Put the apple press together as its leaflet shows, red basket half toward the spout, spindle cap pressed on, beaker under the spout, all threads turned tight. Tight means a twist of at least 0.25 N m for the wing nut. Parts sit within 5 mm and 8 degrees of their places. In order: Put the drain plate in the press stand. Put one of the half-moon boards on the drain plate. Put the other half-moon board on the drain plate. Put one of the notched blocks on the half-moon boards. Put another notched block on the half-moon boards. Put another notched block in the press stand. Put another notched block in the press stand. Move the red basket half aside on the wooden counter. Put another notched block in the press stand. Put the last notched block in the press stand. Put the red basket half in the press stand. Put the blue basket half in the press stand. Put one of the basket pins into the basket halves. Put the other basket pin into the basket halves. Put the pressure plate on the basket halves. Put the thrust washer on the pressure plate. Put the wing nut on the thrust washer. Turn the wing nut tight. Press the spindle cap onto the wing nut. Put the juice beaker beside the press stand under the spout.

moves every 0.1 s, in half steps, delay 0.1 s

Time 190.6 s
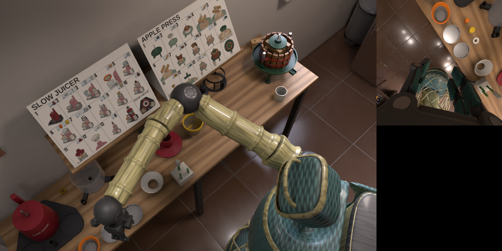C560 R429816328500600500520500598051e489762434

hold
hold
hold
R482510509501504504500
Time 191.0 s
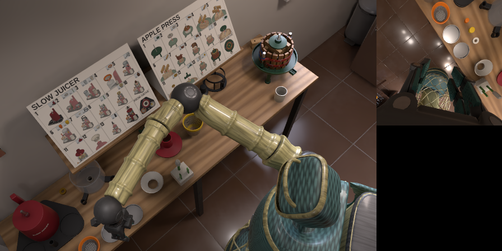C560 R429816329500600500520500598051e489762434

R460522519502508508500
R440534531503514512500e497512503
R425542537504516515500e493522504
R418548543505518517500e492520500
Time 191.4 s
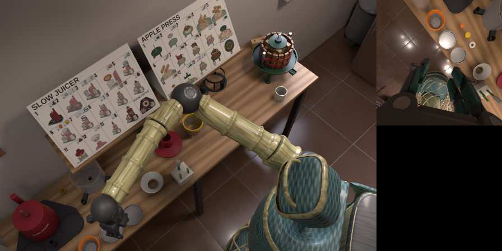C560 R419822334494600502528499596051e488764434

R417548544505520517500e491516496
R415550544507520519500e490518492
R414550542509518518500e488516487
R414550542509518518500e485520483
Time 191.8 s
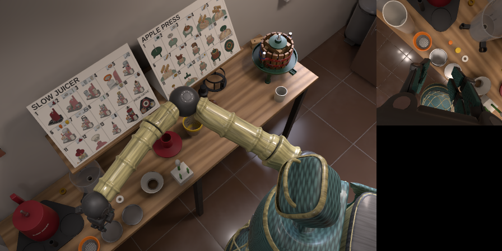C560 R401833343483598509541499591051e486768432

R415546544509520518500e485522483
R415548546509520518500e483522478
R418550547511518518500e482522474
R418550549514518519500e482522472
